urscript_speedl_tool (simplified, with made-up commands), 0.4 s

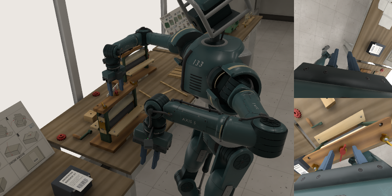R -192 740 1323, 0 100 0, 69 0 73, 58. L -31 679 736, -17 98 -4, -89 -14 43, 28. Base. Camera 986, -3 51 86, 100 5 0

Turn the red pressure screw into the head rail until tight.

right: speedl(in_tool([-0.001, 0.000, 0.000, -0.01, 0.00, -2.08]), a=5)
right: rq_move(121)
left: speedl(in_tool([0.000, 0.000, 0.000, 0.00, 0.00, 0.00]), a=5)
left: rq_move(189)
set_base([0.000, 0.000, 0.000])
